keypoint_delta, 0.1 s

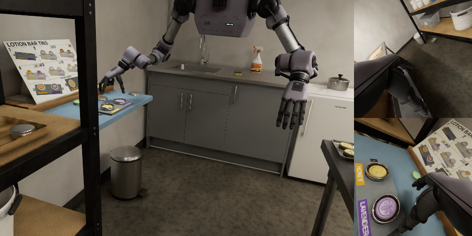R -323 361 1389, 0 100 0, -93 0 -36, 96, tips 15 -11 123, 26 104 125, 5 104 125, -11 40 66, -27 38 59. L 398 286 871, 0 100 0, 48 0 88, 96, tips 15 12 123, 26 -105 124, 5 -106 125, -16 -106 122, -40 -102 103. Base. Camera 424, 2 33 94, 100 -7 0

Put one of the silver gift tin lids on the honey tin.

R462499526502500490496500509t500500500i500500500m500501500r500500500l500500499 L500500500 B500500500
